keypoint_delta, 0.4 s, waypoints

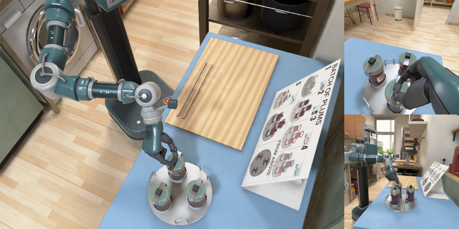R -92 918 393, 49 84 -25, -46 1 -89, 4, tips 18 33 124, 17 61 125, 6 45 62, -10 43 56, -22 42 51. Camera 1052, -9 85 52, 99 10 0

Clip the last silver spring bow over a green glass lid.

R499515500497502497501502505t501515495i501486495m500500501r500500500l500500500
